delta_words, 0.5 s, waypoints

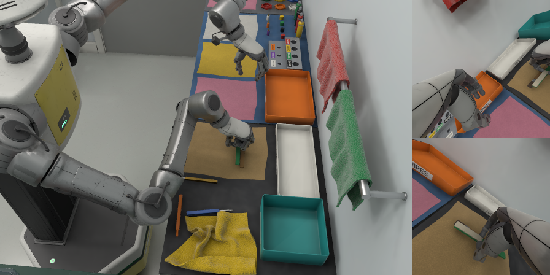R 105 1012 807, 0 100 0, 99 0 -12, 1, tips 18 39 123, 19 65 123, 7 48 70, -11 46 61. L 147 883 1029, 0 100 0, -94 0 35, 44, tips 14 -20 134, 25 -81 135, 6 -81 135, -11 -82 131. Base. Camera 1036, 0 77 64, 100 0 0

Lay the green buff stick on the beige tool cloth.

R down 8 away 1 tipaway 0 close 1t500505497i501494498m500500500r500500501 L near 1 ccw 1 open 1t499500500i500499500m500500500r500501500 B500499499
